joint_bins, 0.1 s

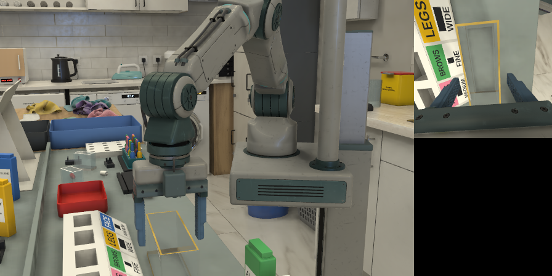R joints -82 51 -16 70 14 60 134, 242 613 80, 1 1 -100, -93 -37 -1, 84. Torso joints 538. Base. Camera 110 1258 381, 11 -97 -21, -99 -11 -1

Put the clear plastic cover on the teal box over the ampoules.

128 128 128 129 128 127 128 194 128 128 128 128
